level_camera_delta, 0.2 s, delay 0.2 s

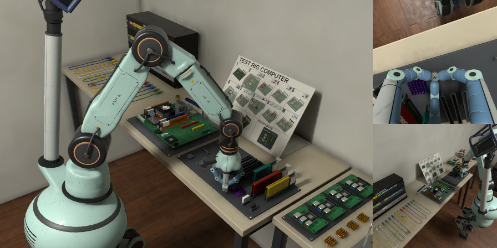R 143 879 1027, 0 100 0, 19 0 98, 14, tips 0 -15 133, 13 8 133, -13 7 133. Base. Camera 891, 0 52 85, 100 0 0

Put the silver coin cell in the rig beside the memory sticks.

R483467522500489500486t500502498i495497497m505497497 B500500500
